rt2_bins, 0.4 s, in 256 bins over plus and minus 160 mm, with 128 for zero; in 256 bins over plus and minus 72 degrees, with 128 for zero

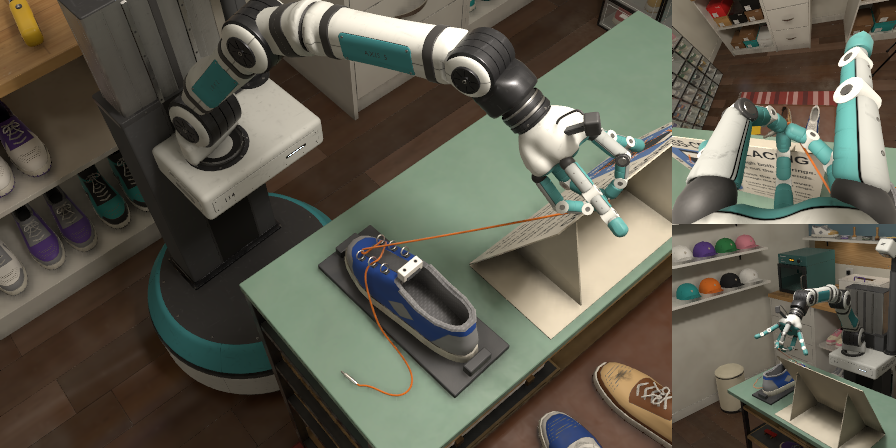R 844 188 321, 80 19 -57, -44 -46 -77, 3, tips 0 -8 133, 97 -32 142, 6 8 133, -7 8 134, -102 -33 139. Base. Camera 1087 -420 1114, -48 33 -81, 66 75 -8

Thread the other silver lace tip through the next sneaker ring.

0 98 110 138 126 130 128 255 128 128 128 128 128 128 128 128 128 128 128 128 128 128 128 128 128 128
